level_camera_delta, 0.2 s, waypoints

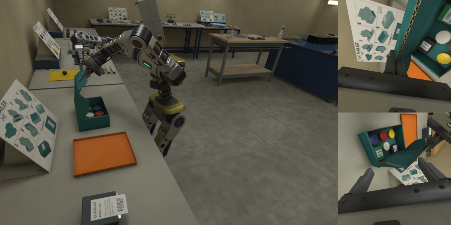R -498 449 1255, 33 65 -69, 28 -76 -58, 105. L -429 449 1053, -56 67 -49, 62 73 29, 2. Base. Camera 708, 4 50 86, 100 -9 0

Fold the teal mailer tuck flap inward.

R500500500 L502506501494500513498 B500500500
